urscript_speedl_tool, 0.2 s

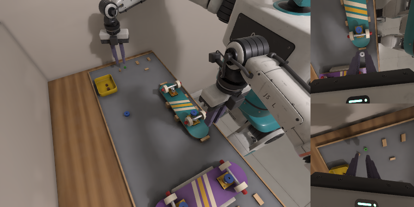R -201 514 695, -1 100 0, 100 1 5, 26. L 178 445 269, 0 100 0, 90 0 44, 17. Base. Camera 588, -2 79 61, 100 2 0

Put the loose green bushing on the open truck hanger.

speedl(in_tool([0.080, 0.042, 0.031, -0.01, -0.01, 0.37]), a=5) # right
rq_move(204) # right
speedl(in_tool([0.000, 0.000, 0.000, 0.00, 0.00, 0.00]), a=5) # left
rq_move(254) # left
set_base([0.000, 0.000, 0.00])
